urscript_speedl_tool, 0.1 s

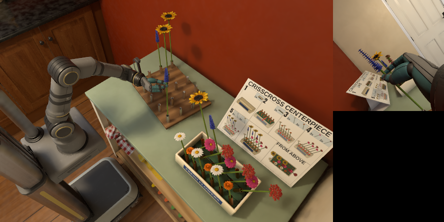R -9 747 676, 100 2 4, 4 -11 -99, 0, tips 13 32 104, 13 47 105, 5 37 58. Base. Camera 1017, -1 81 58, 100 1 0

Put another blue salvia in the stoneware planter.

speedl(in_tool([0.021, 0.057, 0.061, -0.04, 0.26, -0.20]), a=5)
rq_move(254)
set_thumb([0.000, 0.000, 0.000])
set_index([0.000, 0.000, 0.000])
set_middle([0.000, 0.000, 0.000])
set_base([0.000, 0.000, 0.00])
